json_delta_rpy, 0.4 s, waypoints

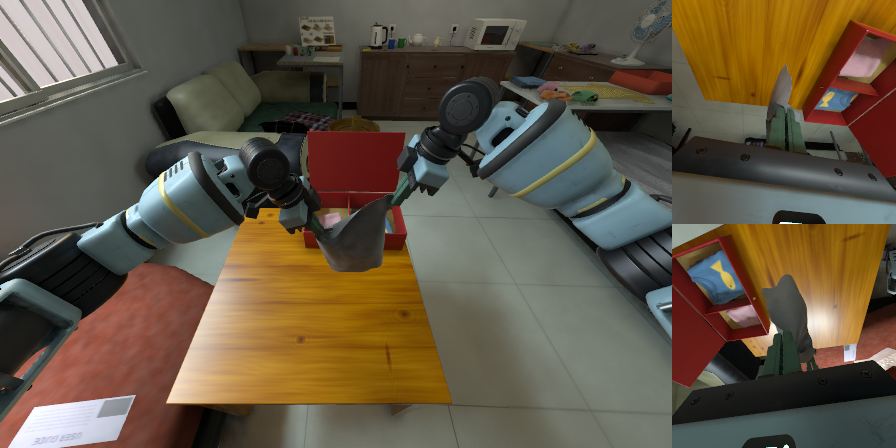R 607 -135 925, 13 30 -95, -99 6 -12, 2. L 586 43 848, 13 -37 -92, 99 1 14, 2. Base. Head 0 45. Camera 220 0 1233, 71 0 -71, 0 -100 0

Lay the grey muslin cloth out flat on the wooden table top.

{"right": {"position": {"x": -3.2, "y": 1.1, "z": 29.9}, "rotation": {"roll": -7.9, "pitch": 2.2, "yaw": 2.6}, "grip": 0.00}, "left": {"position": {"x": 1.4, "y": -22.2, "z": -36.3}, "rotation": {"roll": -7.7, "pitch": 2.4, "yaw": 9.6}, "grip": 0.01}, "head": {"pan": 0.1, "tilt": 0.0}}
